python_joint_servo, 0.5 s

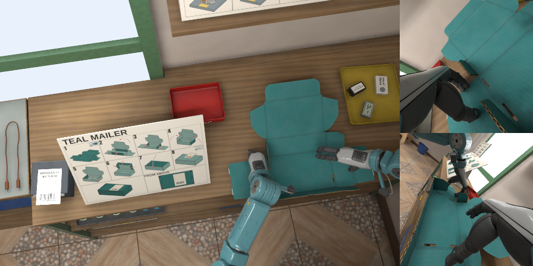R joints 54 24 -33 97 59 -72 -20, 576 -80 884, 15 16 -98, 50 84 21, 96, tips 16 -12 123, 21 104 125, 4 107 126. L joints 48 19 -32 96 16 -85 31, 606 165 817, 1 0 -100, -100 2 -1, 54, tips 15 -11 124, 21 -80 125, 4 -81 125. Torso joints 228. Base. Camera 322 394 2196, 30 -4 -95, -16 -99 0
right.servo_j([0.939, 0.415, -0.575, 1.698, 1.029, -1.252, -0.341])
right.gripper.move(0.096)
right.move_thumb(0.016, -0.012, 0.123)
right.move_index(0.021, 0.104, 0.125)
right.move_middle(0.004, 0.107, 0.126)
left.servo_j([0.838, 0.330, -0.562, 1.676, 0.284, -1.484, 0.550])
left.gripper.move(0.054)
left.move_thumb(0.015, -0.011, 0.124)
left.move_index(0.021, -0.080, 0.125)
left.move_middle(0.004, -0.081, 0.125)
torso.move(0.228)
base.move(0.000, 0.000, 0.000)

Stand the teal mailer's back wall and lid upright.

right.servo_j([0.856, 0.447, -0.401, 1.695, 0.994, -1.243, 0.063])
right.move_thumb(0.016, -0.011, 0.124)
right.move_index(0.021, 0.105, 0.124)
left.servo_j([0.823, 0.331, -0.568, 1.662, 0.278, -1.462, 0.550])
left.gripper.move(0.055)
left.move_thumb(0.015, -0.014, 0.124)
left.move_index(0.021, -0.083, 0.126)
left.move_middle(0.004, -0.083, 0.126)
